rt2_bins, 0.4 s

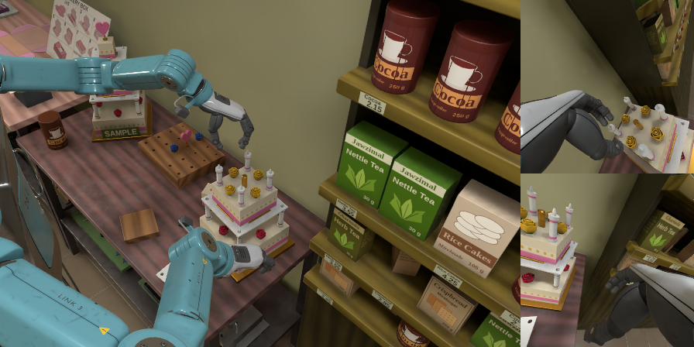R 490 -211 192, 3 26 -96, 99 -17 -1, 78, tips 15 0 124, 21 93 125, 4 93 125. L 582 42 326, 1 -8 -100, -97 25 -3, 38, tips 15 -20 124, 24 -73 125, 7 -74 125. Base. Camera 247 -720 1007, 35 64 -68, 89 -46 3

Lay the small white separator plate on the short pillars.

0 117 147 105 128 128 156 56 128 129 128 128 125 128 128 128 128 103 125 146 122 130 152 73 128 141 128 129 116 128 128 116 128 128 128 128
